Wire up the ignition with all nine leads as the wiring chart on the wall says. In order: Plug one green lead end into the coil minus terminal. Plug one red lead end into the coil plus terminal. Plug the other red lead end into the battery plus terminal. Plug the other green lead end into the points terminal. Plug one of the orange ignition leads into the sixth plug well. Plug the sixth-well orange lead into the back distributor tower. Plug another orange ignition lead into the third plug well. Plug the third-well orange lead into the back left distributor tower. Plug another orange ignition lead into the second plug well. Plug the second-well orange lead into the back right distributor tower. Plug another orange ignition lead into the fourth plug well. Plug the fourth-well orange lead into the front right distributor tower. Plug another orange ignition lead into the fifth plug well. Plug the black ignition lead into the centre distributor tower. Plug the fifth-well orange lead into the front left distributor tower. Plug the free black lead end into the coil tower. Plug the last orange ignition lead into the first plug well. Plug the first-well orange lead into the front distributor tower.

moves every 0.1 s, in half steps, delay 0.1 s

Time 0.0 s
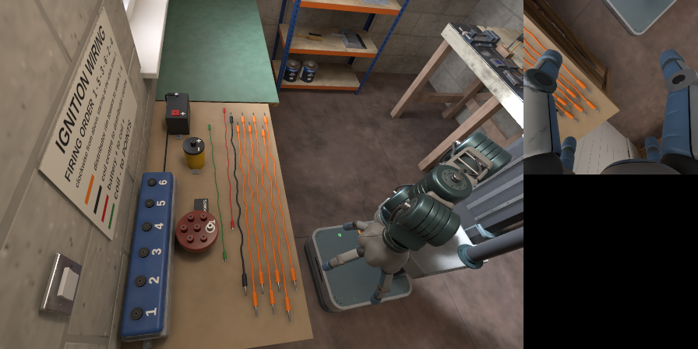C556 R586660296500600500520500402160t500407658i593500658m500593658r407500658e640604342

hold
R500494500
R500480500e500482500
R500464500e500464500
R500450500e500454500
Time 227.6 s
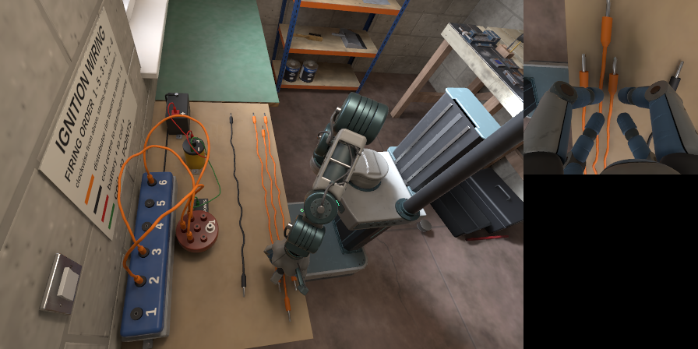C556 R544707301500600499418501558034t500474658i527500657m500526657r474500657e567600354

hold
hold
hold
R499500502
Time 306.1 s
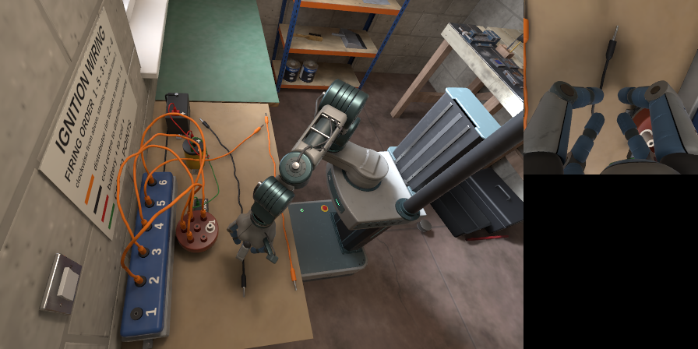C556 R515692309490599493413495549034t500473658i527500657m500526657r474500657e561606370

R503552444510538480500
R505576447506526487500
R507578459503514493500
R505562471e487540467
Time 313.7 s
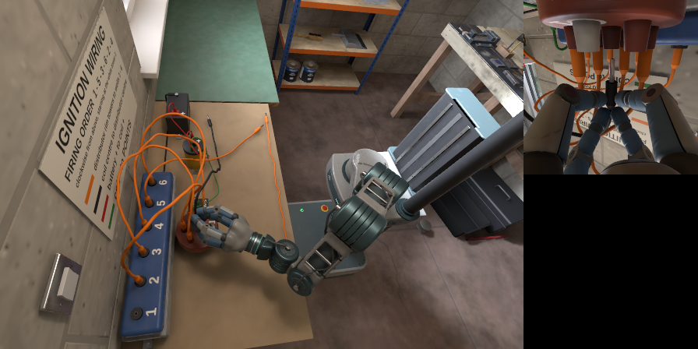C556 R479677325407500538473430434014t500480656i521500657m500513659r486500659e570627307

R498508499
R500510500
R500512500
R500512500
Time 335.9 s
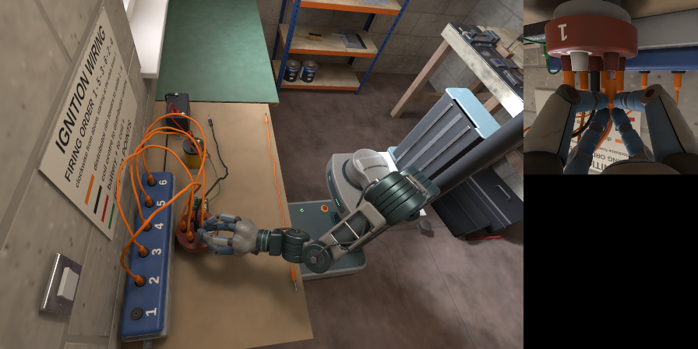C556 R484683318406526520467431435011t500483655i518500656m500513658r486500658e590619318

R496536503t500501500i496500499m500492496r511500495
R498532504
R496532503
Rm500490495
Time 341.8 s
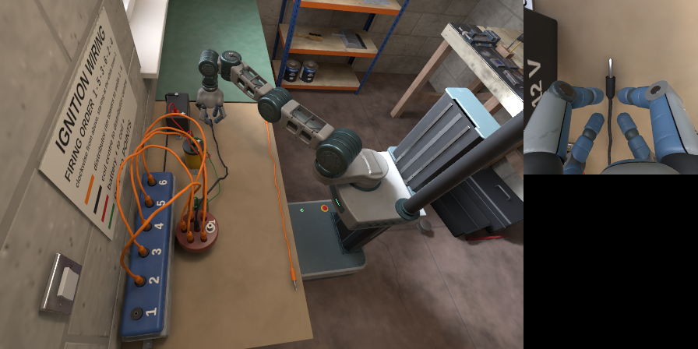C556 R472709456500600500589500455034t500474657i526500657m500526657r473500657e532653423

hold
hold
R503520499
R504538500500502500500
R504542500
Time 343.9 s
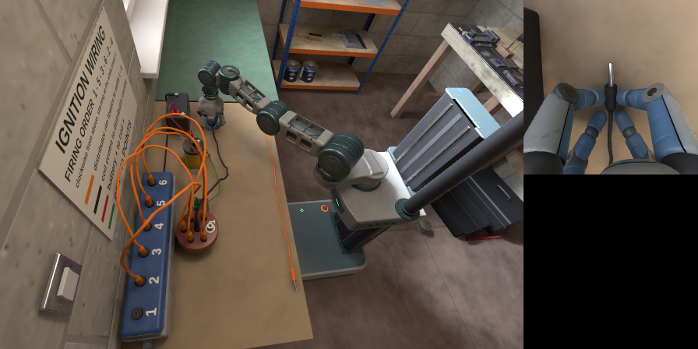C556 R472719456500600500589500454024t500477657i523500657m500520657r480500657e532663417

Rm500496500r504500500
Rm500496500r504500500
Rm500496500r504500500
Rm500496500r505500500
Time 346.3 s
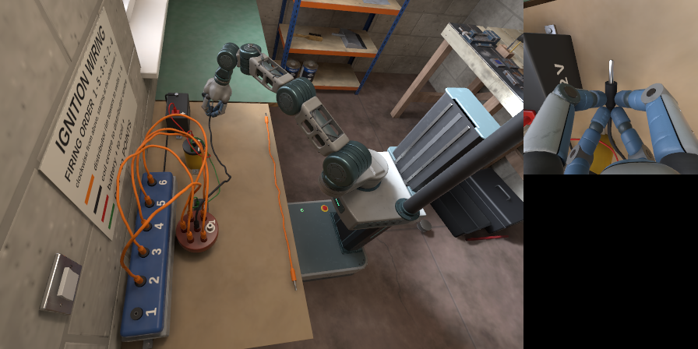C556 R473694453469595497564518425015t500480656i520500656m500514659r486500659e550628412

R506438474473540538500
R508446466471538537500
R507452459469536536500
R506456456467534535500
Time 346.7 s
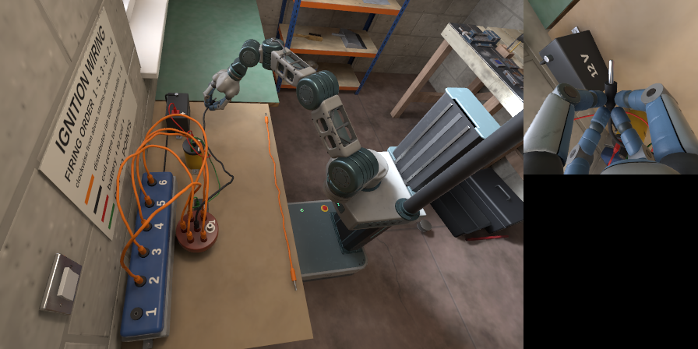C556 R474681447443582493535516408015t500480656i520500656m500514659r486500659e562619406

R504458455465532536500
R504458455463530535500
R505458453461528535500
R505458453459524534500
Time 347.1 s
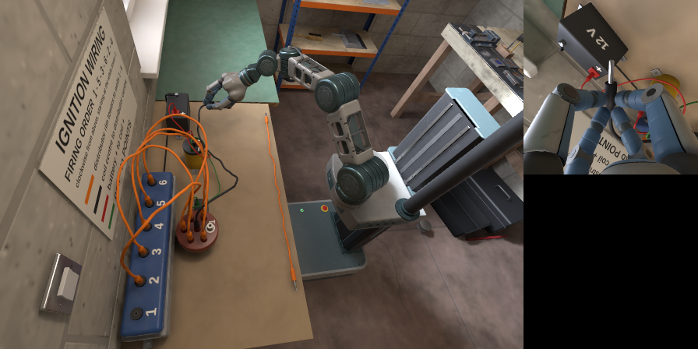C556 R474671438423562490511498401015t500480656i520500656m500514659r486500659e573614399

R505460453457522535500
R501462452455520534500
R493468446454516536500
R482476436452514535500
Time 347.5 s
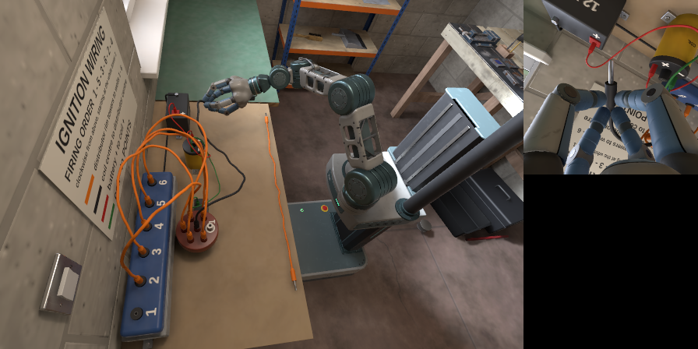C556 R474662427408538488499468405015t500480656i520500656m500514659r486500659e579612395

R471486426452512535500
R465492421454508531500
R463498425457504528500t500503499
R470510441466502524500
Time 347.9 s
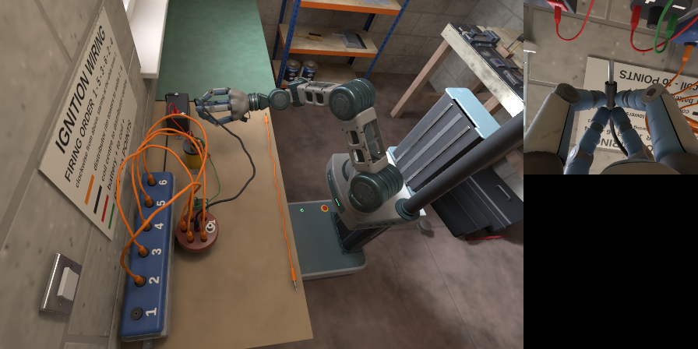C556 R468659412402511486504439421015t500480656i520500656m500514659r486500660e576616392

R483534465480502515500
R494548486492500507500
R497554496
R500542500
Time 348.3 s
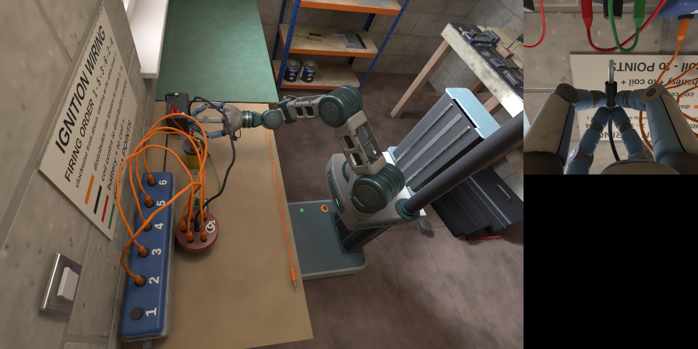C556 R465665406401500486509430430015t500480656i520500656m500514659r486500659e571624394

R500522500500500500500
hold
hold
hold
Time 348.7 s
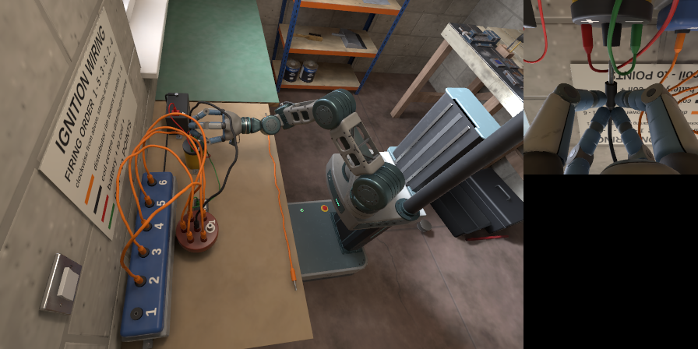C556 R465670406401500486510430430015t500480656i520500656m500514659r486500659e570626395

hold
hold
hold
R503510499500500509500
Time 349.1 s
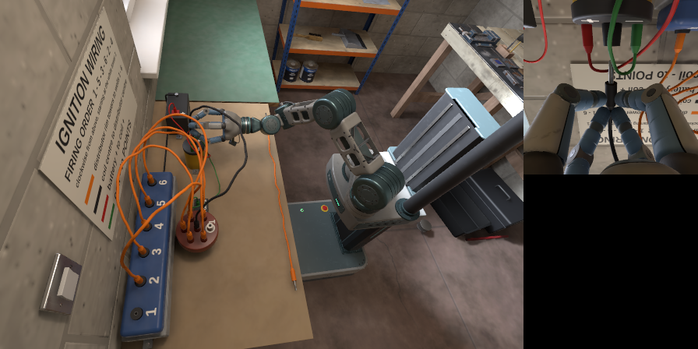C556 R465670406401500486510430430015t500480656i520500656m500514659r486500659e570626395

R504518497501500516500
R503520499
R501512498502500505500
R500510500
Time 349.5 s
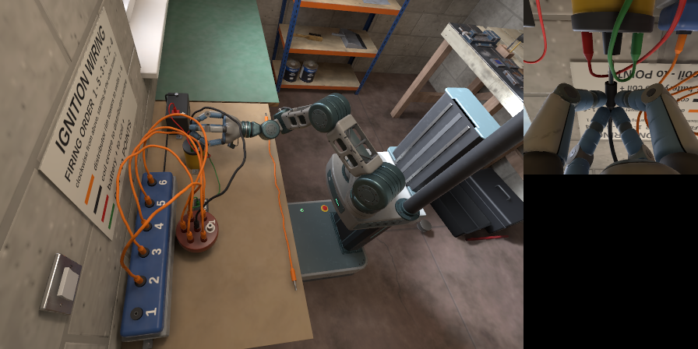C556 R465672406401493486515431429015t500480656i520500656m500514659r486500659e569633397

R500512500
R500512500
R500510500
R500508500
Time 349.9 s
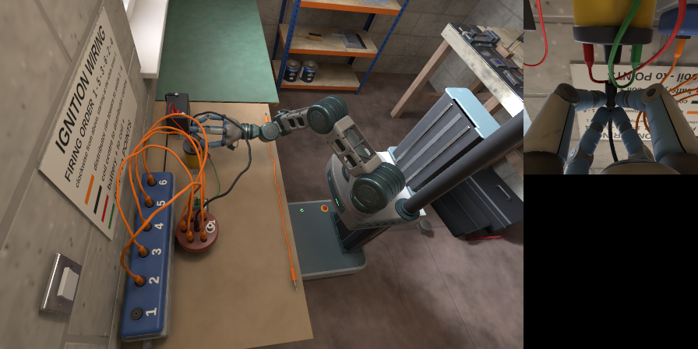C556 R465675405401493486515431429015t500480656i520500656m500514659r486500659e568635398

hold
hold
hold
R500502500
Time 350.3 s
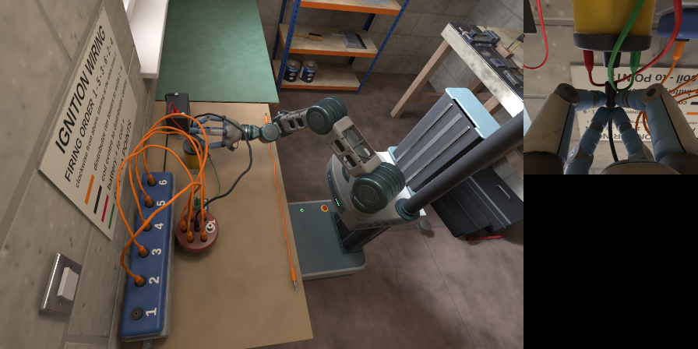C556 R465675406401493486515431429015t500480656i520500656m500514659r486500659e568636398

R500508500
R500512500
R500516500
hold
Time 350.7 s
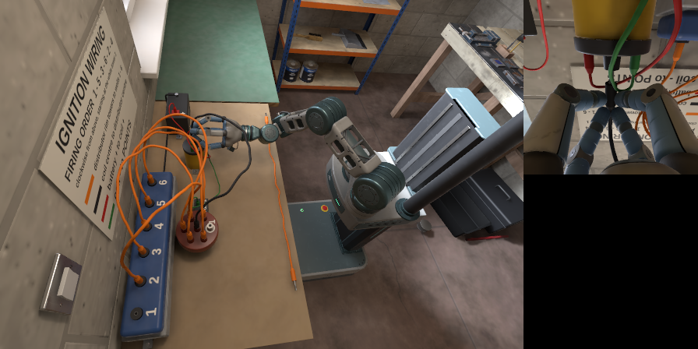C556 R465677406401492486515431429015t500480656i520500656m500514659r486500660e568637399

R498512499
hold
hold
R500506500
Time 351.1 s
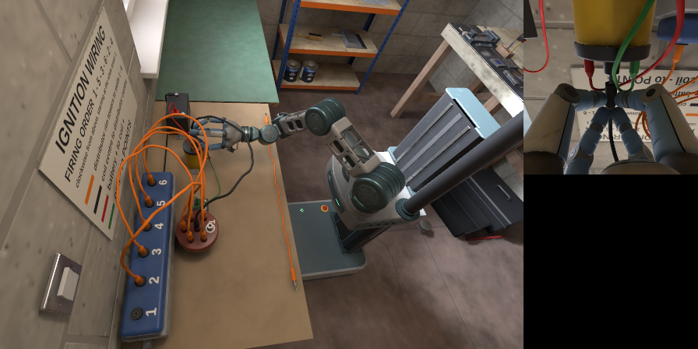C556 R465677406401492486515431429015t500480656i520500656m500514659r486500660e568638399

hold
R500504500t500502499i496500498m500489494r511500494
R500500500t500499500i499500499m500497496r503500496
R500498500t500497501i503500501m500507498r494500498
Rt500496501i505500502m500510499r490500499
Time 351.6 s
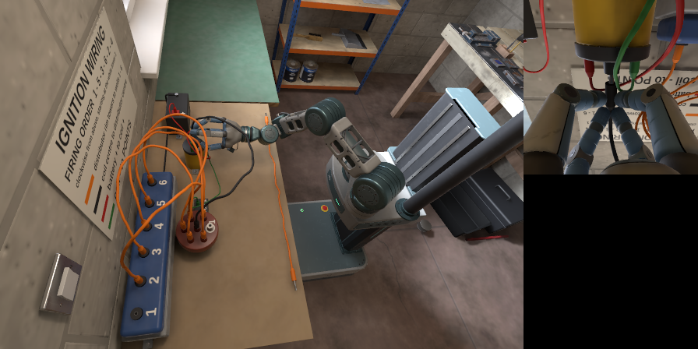C556 R465677406401493486515431429017t500479657i520500656m500515658r485500659e568637399

R498498499499500497500m500510499r490500499
R498498499500500491500i505500502m500506500
R496496498502500487500r497500500
R497496501501500485500i506500501
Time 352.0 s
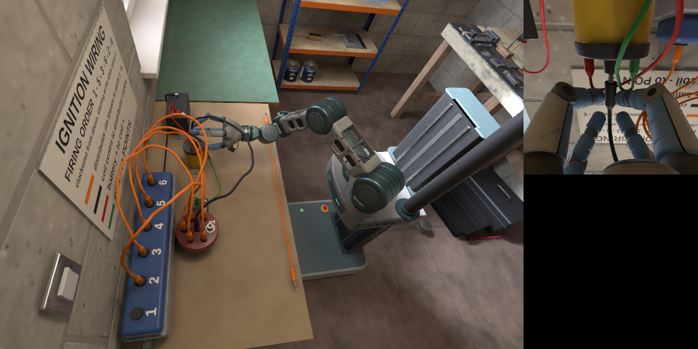C556 R465677406401496486512431429030t500475657i522500657m500524657r475500657e568633398

R496496500502500483500i506500501
R496496500502500483500r501500500
R496496498502500483500
R496496498502500483500i504500502
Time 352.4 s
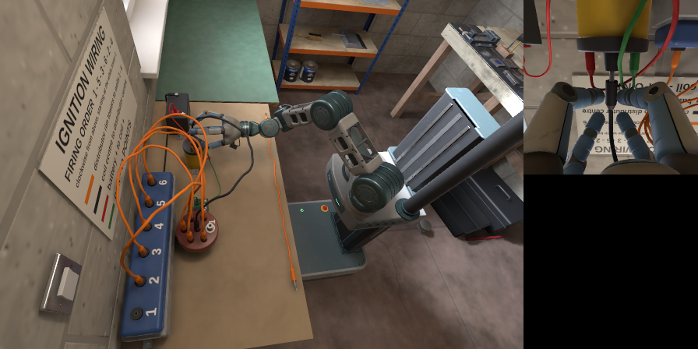C556 R464676406401508486505430428030t500475658i525500657m500525657r475500658e569625395

R498494499501500485500
R498494499501500485500
R496496500502500483500
R496496500502500483500
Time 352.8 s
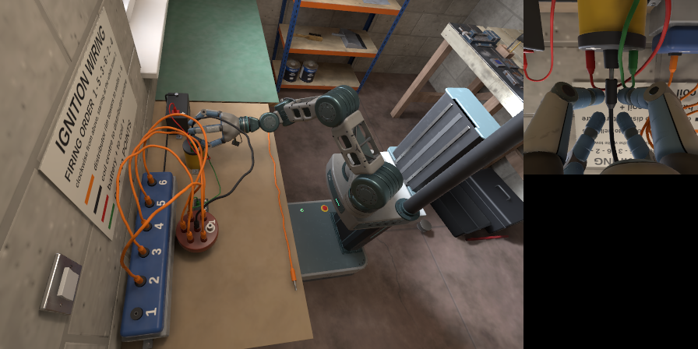C556 R464676406403519486497431428030t500475658i526500658m500525657r476500658e570619392

R497496501502502487500
Ri502500501
R499500497501500498500
Ri501500500
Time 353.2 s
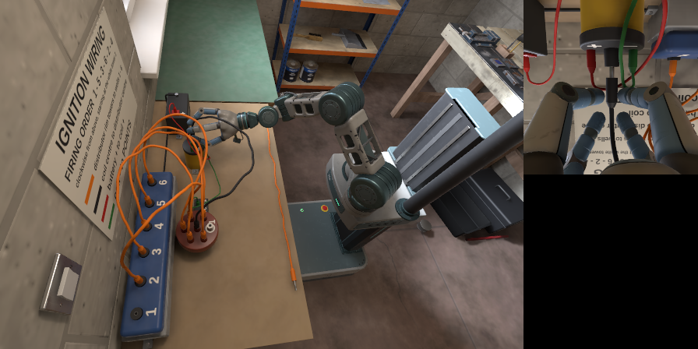C556 R464675406404526487491432427030t500475658i526500658m500525657r476500658e571616390

R500500500
Rt500505500i495500500m500496500r505500500
Ri495500500m500495500
Rt500505500i494500500r505500500
Rt500499500i499500499m500495500r505500500
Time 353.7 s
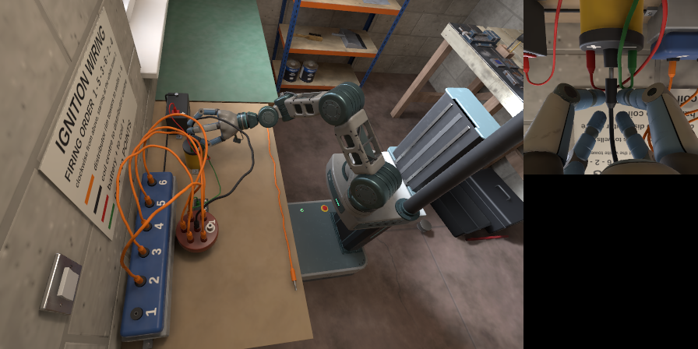C556 R464676405404526487491432427024t500478658i523500658m500521657r479500658e571616390

Rt500499499i500500499m500495500r505500500
Rm500495500r505500500
Rm500495500r505500500
Rm500495500r506500500
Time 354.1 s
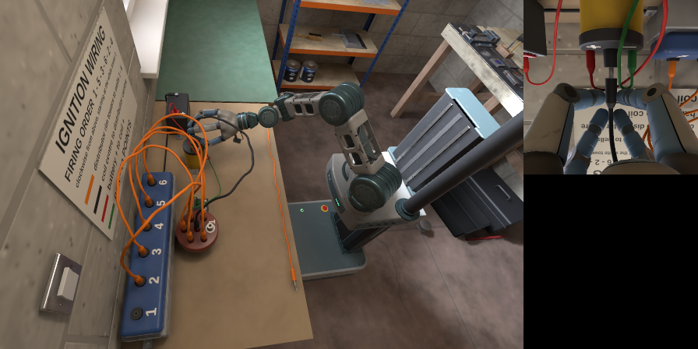C556 R464675406404526487492432427020t500477657i524500658m500517658r484500658e571616390

Rm500494499r507500499
Rm500493499r505500499
Rm500492498r503500498
Rt500504499i493500497m500490495r511500495
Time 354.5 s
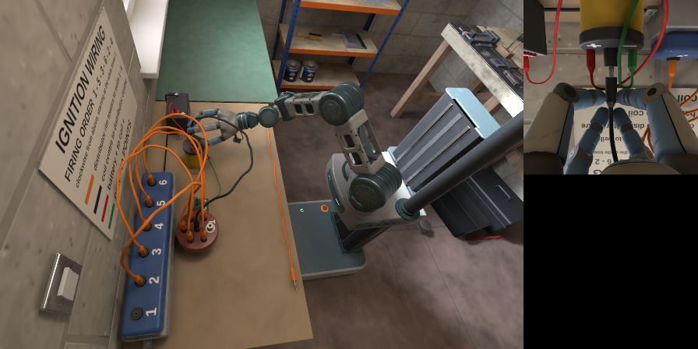C556 R464675406404526487492432427019t500477657i523500658m500515659r485500660e571616390

Rt500515493i476500488m500474484r527500484
Rt500524486i463500476m500461470r540500470
Rt500526484i460500471m500457465r544500464
R499506502501500498500
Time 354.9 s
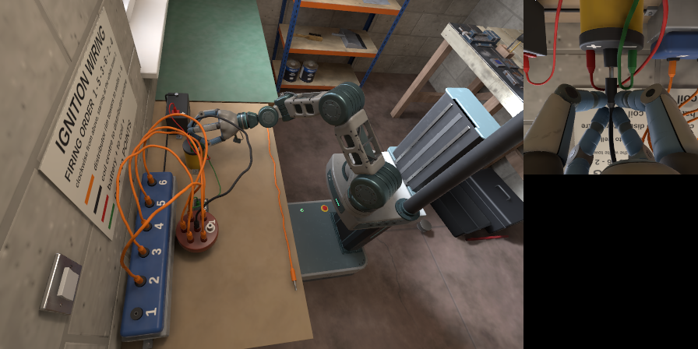C556 R464675405404526487491432427011t500482655i519500656m500512658r488500658e571616390

R497512501t500521487i465500475m500462469r540500468
R497520501499500497500t500517490i470500480m500466475r536500474
R497524501500500496500t500514493i475500485m500471481r531500480
R499530502t500510495i480500489m500476485r526500484
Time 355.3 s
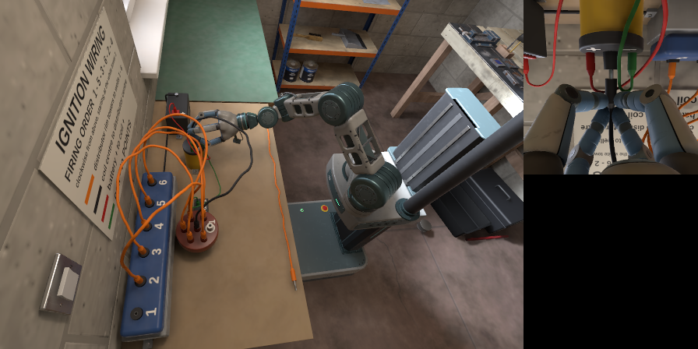C556 R464676406404526487491432427011t500483655i519500656m500512658r488500658e570617390

R500534500t500507497i486500493m500482489r520500489
R497536501t500503499i492500496m500487493r515500493
R498532499t500501500i495500498m500491495r511500495
R497530501
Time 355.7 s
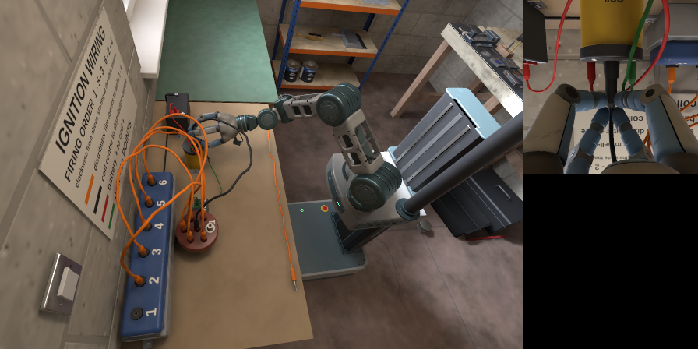C556 R464679406404526487491432427013t500481656i519500656m500513658r487500659e569618391

R497530501
hold
hold
hold
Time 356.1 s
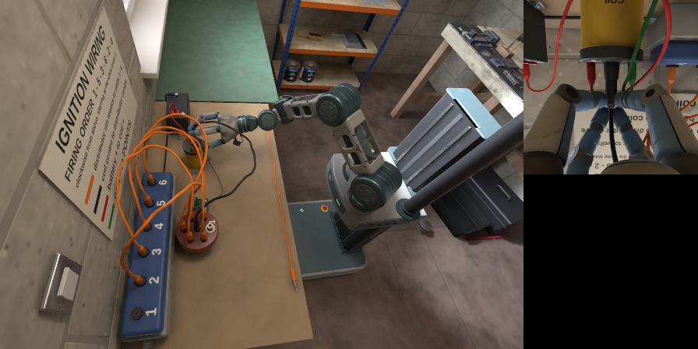C556 R464679406404526487492432427014t500481656i519500656m500514658r486500659e569619391

R497532501
R496536500
R496538500
R496542500500500491500
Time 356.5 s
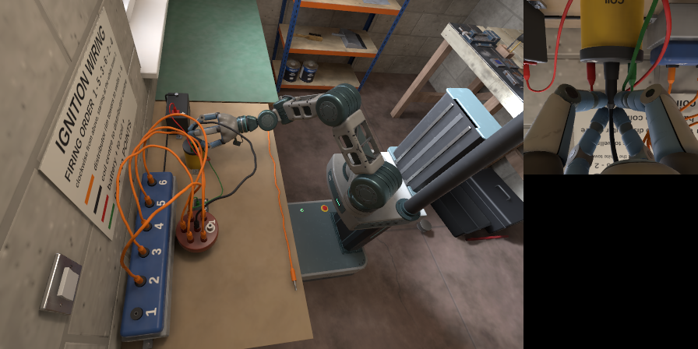C556 R464679406404525487492432427014t500481656i519500656m500514658r486500659e569619391

hold
hold
R497520501m500489495
R500502500t500499500i498500499m500494496r506500495
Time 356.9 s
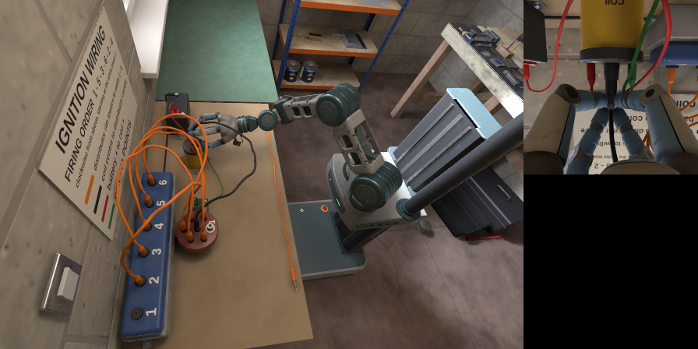C556 R464680405404526487492432427014t500481656i519500656m500515658r486500659e569618391

R500500500t500496501i503500501m500504499r496500498
Rt500494501i506500501m500511499r489500498
R502500501t500494501i507500501m500511499r488500499
R507496503t500495501i508500502m500509500r490500500
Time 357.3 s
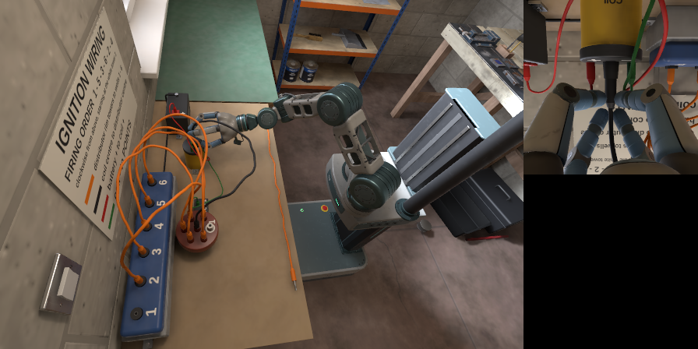C556 R464679405405529487490433427026t500476657i521500656m500521657r480500657e570617390

R527488504t500498500i508500501m500504500r496500500
R553480505i507500501m500501500
R581474512496502498500i503500501
R600478519494502495500i499500500e559456502
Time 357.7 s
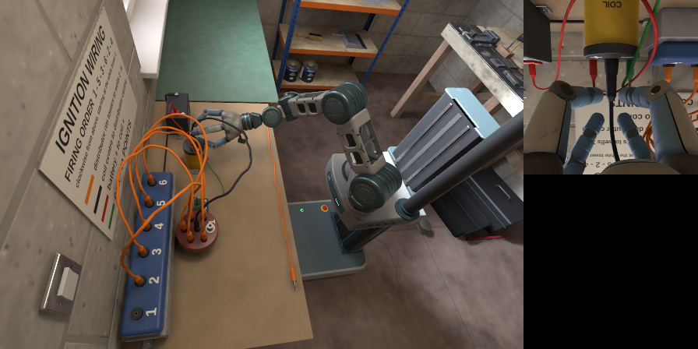C556 R472676407405529487489432427034t500473657i529500657m500527657r473500657e577612390

R610494524489504486500i497500500e549450508
R615512524483506481500e541450511
R615524511477510474500e534446499
R613526492472514466500e533446474
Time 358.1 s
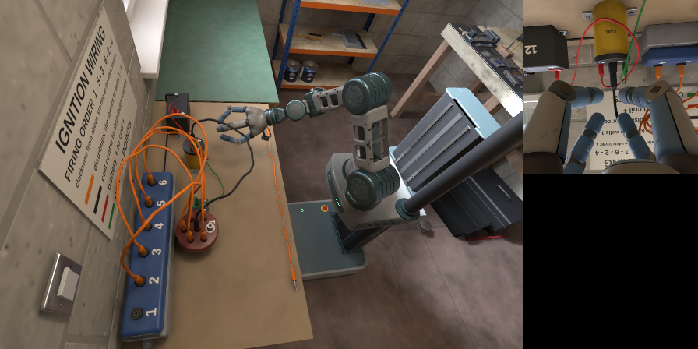C556 R495676411408538489478428434034t500473657i527500658m500526657r474500657e587601390

R599526465469516463500
R586528446466520459500
R577528433467524458500
R572528428470528457500e550476395
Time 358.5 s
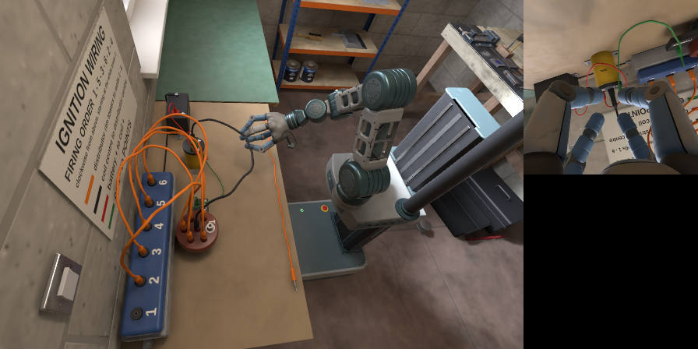C556 R515682403419558490452424456034t500473657i526500658m500526657r474500657e594592375

R569526420472530457500e565484396
R568522410473532458500e577490404
R560522402477532460500e586494419
R553520395481532462500e590498441
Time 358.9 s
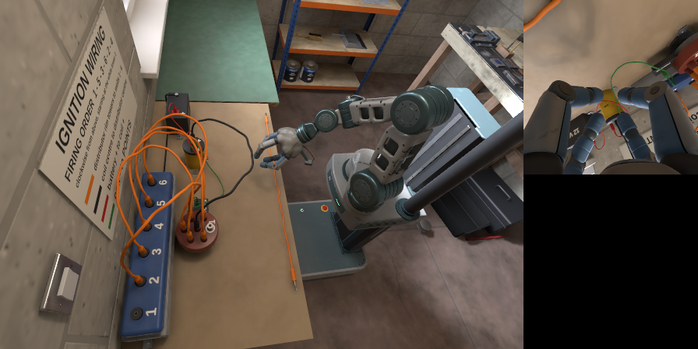C556 R529688386436577492425436484034t500473657i526500658m500526657r474500657e609590355

R547516389483532465500e582498464
R543514388485532466500e565498480
R541516387487532467500e545500490
R539516386489534468500e525502494
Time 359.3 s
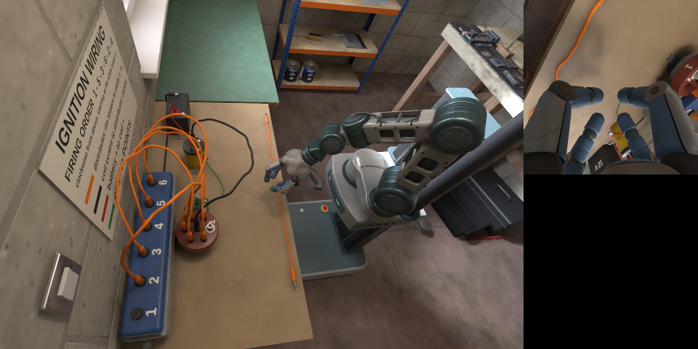C556 R539692364455589494411456509034t500473657i526500658m500526657r474500657e623590350

R538516385491534469500
R536518384492534470500
R533518385494534471500
R531518384496532471500
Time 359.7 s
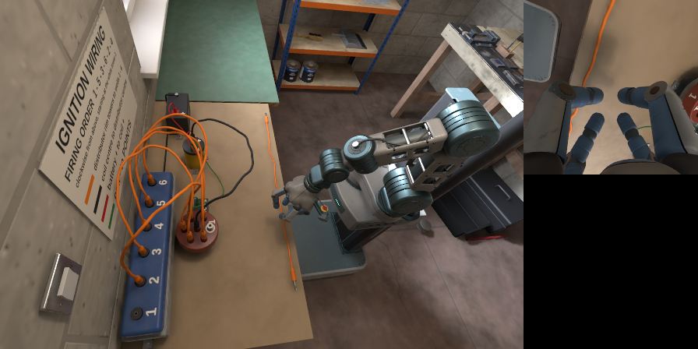C556 R548695340475597497408477533034t500473657i526500658m500526657r474500657e621590347

R530518383497532474500
R527520384499532475500
R524528390498528477500
R519538405499524479500
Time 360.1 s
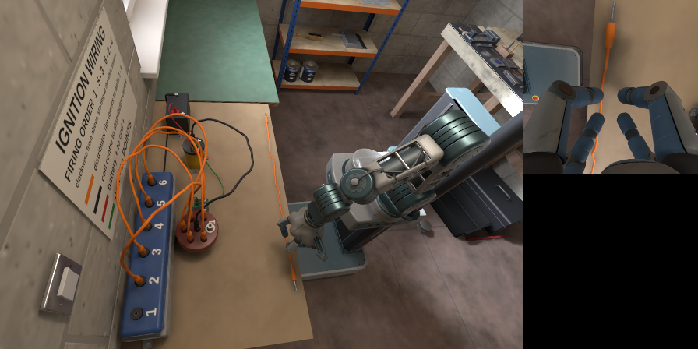C556 R554699316493600501416494553034t500473657i526500658m500526657r474500657e611594339

R512548433499514488500
R507550463e472524471
R502532486e489518486
hold
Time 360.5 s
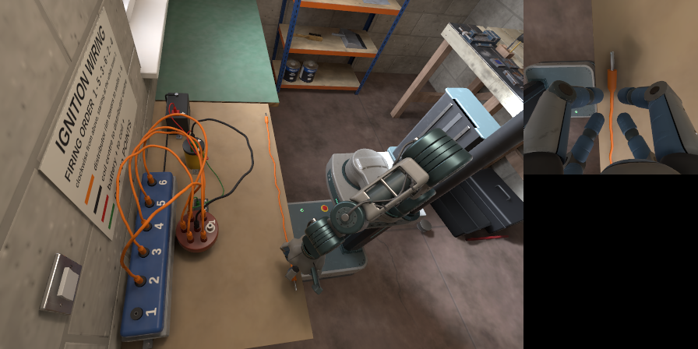C556 R557709304500600501420499560034t500473657i526500658m500526657r474500657e605599332

hold
hold
R500500500
R500504500500502500500
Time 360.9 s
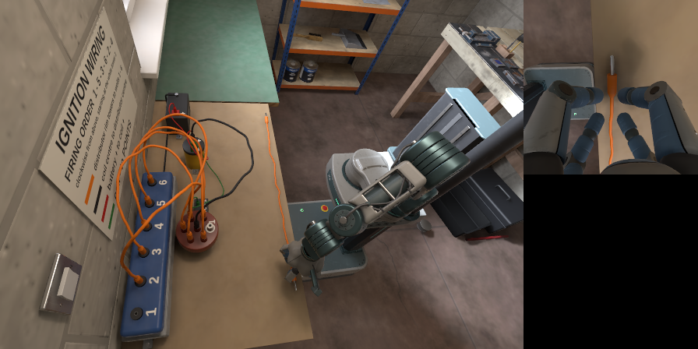C556 R557709303500600500420500560034t500473657i526500658m500526657r474500657e605599332

R498520499
R499536497
R501538498498500499500
R500532500
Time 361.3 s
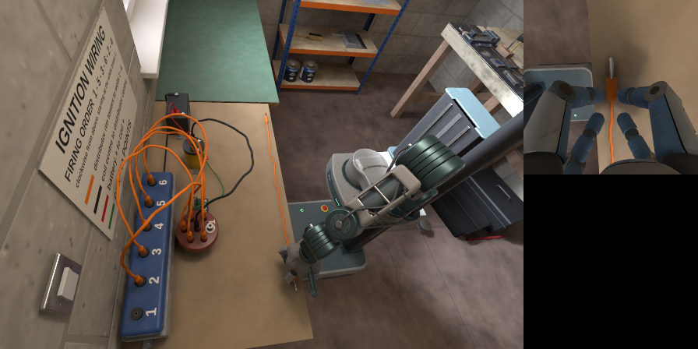C556 R557715303500600500421500561034t500473657i526500658m500526657r474500657e602601330

R499524502
R500520500
hold
R500504500
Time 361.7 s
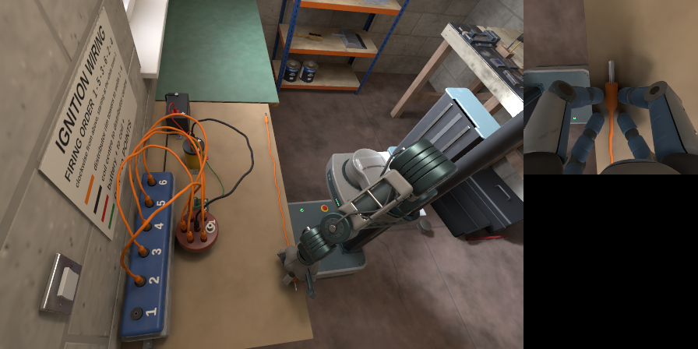C556 R557719303500600500421500561034t500473657i526500657m500526657r474500657e600602329

hold
hold
Rt500504500i495500500m500496500r504500500
hold
Rt500504500i495500500m500496500r504500500
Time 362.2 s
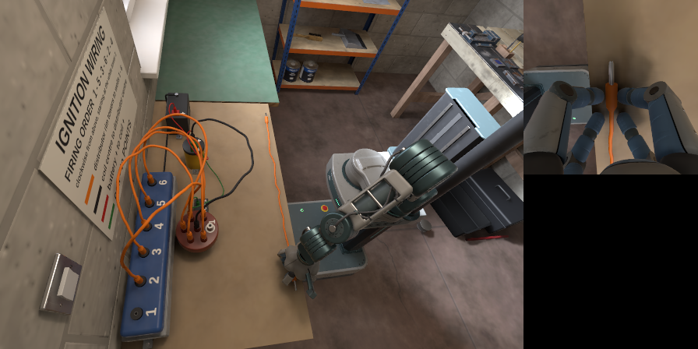C556 R556719303500600500421500561029t500476657i524500658m500524657r476500657e600602329

Rt500504500i495500500m500496500r504500500
Rt500499500i499500500m500496500r504500500
Rm500496500r504500500
Ri500500499m500496500r504500500
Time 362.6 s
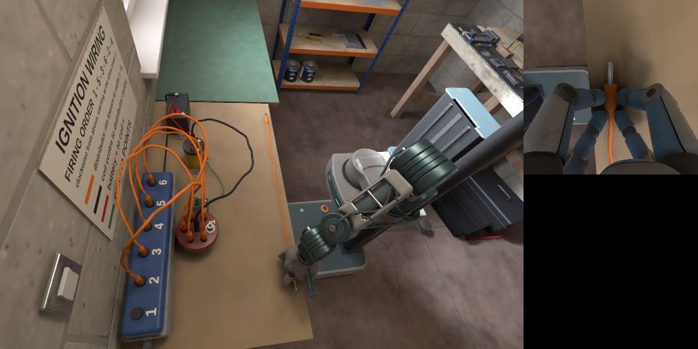C556 R556719303500600499421500561024t500476657i523500658m500519657r480500657e600602329

Rm500496500r504500500
Rm500496500r505500500
Rm500495500
Rm500495500r505500500
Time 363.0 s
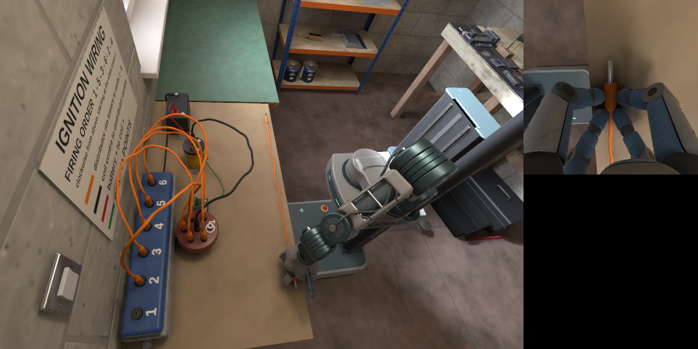C556 R557719303500600500421500561022t500476657i523500657m500516658r483500658e600602329

Rm500494499r506500499
Rm500493499r507500499
Rm500492499r508500499
Ri499500500m500496498r504500498
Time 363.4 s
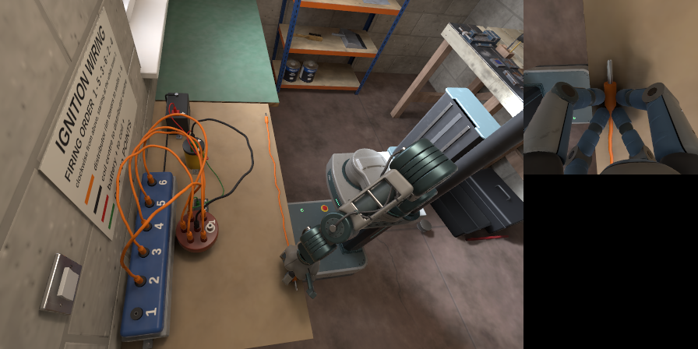C556 R556718303500600500421500561020t500476657i523500657m500515659r485500659e600602329

Rt500509497i486500495m500484491r516500491
Rt500517492i475500487m500472482r528500482
Rt500521489i469500481m500465476r535500476
Rm500466476r534500476
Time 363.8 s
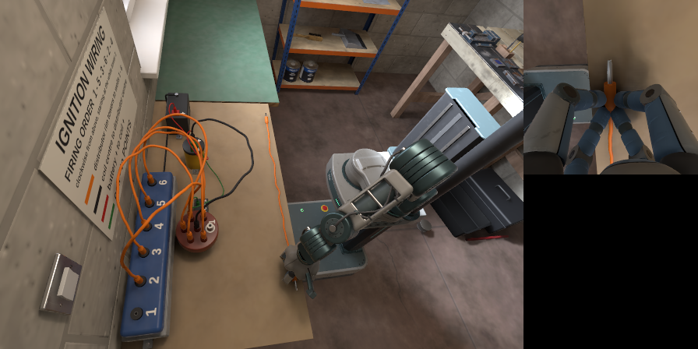C556 R556719303500600500421500561014t500480656i518500656m500513658r487500658e600602329

Rt500516491i474500484m500468478r532500478
R501488498499498502500t500512494i479500488m500473483r527500483
R501460498499494506500t500509496i485500492m500479488r521500488
R496424498501486516500t500505498i491500495m500485492r515500492
